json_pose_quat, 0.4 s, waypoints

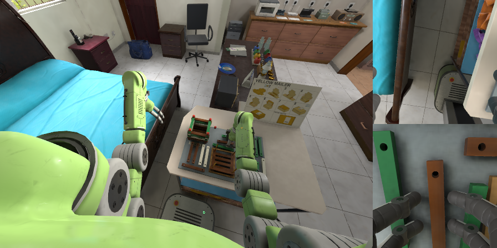R 554 -155 26, 0 0 -100, -100 -4 0, 29, tips 19 -22 146, 18 22 146, -18 23 147, -18 -22 146. L 470 347 214, 0 0 -100, 18 -98 0, 126, tips 18 74 147, 18 -74 147, -18 -74 147, -18 74 147. Base. Camera 103 21 781, 56 16 -81, 27 -96 0
{"right": {"position": [0.554, -0.155, 0.026], "rotation": [0.001, 0.720, -0.694, 0.000], "gripper": 0.029, "thumb": [0.019, -0.022, 0.146], "index": [0.018, 0.022, 0.146], "middle": [-0.018, 0.023, 0.147], "ring": [-0.018, -0.022, 0.146]}, "left": {"position": [0.470, 0.347, 0.214], "rotation": [0.001, 0.996, 0.092, 0.000], "gripper": 0.126, "thumb": [0.018, 0.074, 0.147], "index": [0.018, -0.074, 0.147], "middle": [-0.018, -0.074, 0.147], "ring": [-0.018, 0.074, 0.147]}, "base": [0.000, 0.000, 0.000]}

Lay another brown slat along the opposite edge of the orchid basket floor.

{"right": {"position": [0.554, -0.154, 0.025], "rotation": [0.001, 0.719, -0.695, 0.001], "gripper": 0.005, "thumb": [0.019, -0.014, 0.147], "index": [0.018, 0.015, 0.147], "middle": [-0.018, 0.015, 0.147], "ring": [-0.018, -0.014, 0.147]}}
